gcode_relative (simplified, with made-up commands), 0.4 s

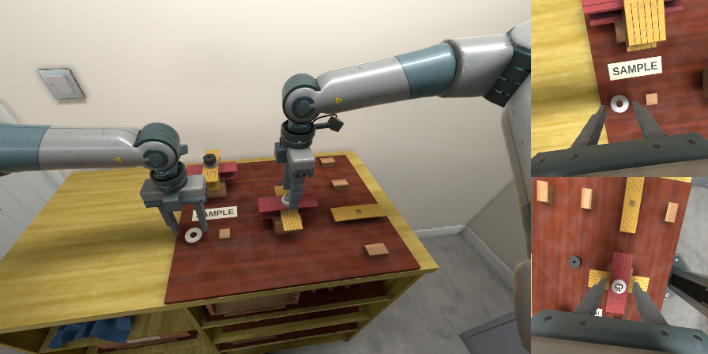R 518 -128 136, 0 0 -100, -100 0 0, 61. L 499 144 67, 0 0 -100, 0 -100 0, 62. Base. Camera 139 -10 557, 73 -10 -67, -13 -99 0

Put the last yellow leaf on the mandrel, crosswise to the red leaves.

T1 G91 G1 X-1.6 Y-75.5 Z-4.6
